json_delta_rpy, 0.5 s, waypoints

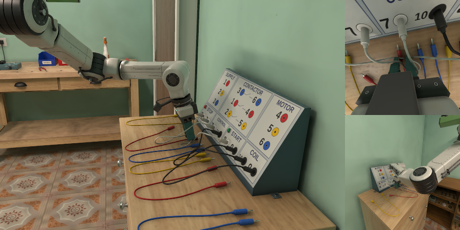R 814 92 25, 25 0 -97, -1 -100 0, 20. Base. Camera 544 -862 451, 20 92 -33, 98 -21 1

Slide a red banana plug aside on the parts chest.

{"arm": {"position": {"x": -12.1, "y": 0.0, "z": 35.3}, "rotation": {"roll": -0.3, "pitch": -4.7, "yaw": -0.2}}, "base": {"forward": 0.2, "left": 0.0, "turn_left": 0.0}}
